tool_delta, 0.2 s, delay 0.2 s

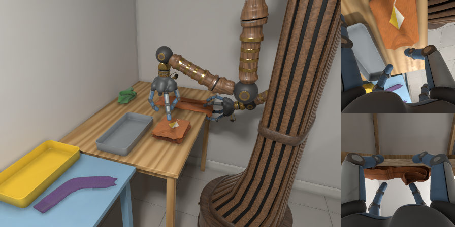R 283 783 1554, -89 31 32, -45 -67 -59, 109, tips 0 -65 179, 64 0 179, 0 64 179, -64 0 179. L -24 587 1170, 0 100 0, 98 0 19, 54, tips 0 37 179, 146 0 157, 0 -37 178, -142 0 161. Base. Camera 1580, 1 47 88, 100 -2 0

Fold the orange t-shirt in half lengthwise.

R498503510500500500501t500500500i500500500m500500500r500500500 L500500500500500500501t500500500i500500500m500500500r496500496 B500500500
